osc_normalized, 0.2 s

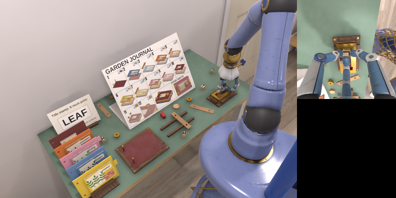R 263 -302 44, 0 -5 -100, -60 80 -4, 12, tips 0 -19 147, 16 10 146, -5 2 142. Base. Camera 44 602 908, 43 -55 -72, -83 -55 -8

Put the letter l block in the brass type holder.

[0.003, 0.001, 0.004, 0.000, 0.000, 0.000, 0.76, 0.000, -0.016, 0.001, 0.006, 0.007, 0.000, -0.013, 0.007, 0.000, 0.000, 0.000, 0.000]
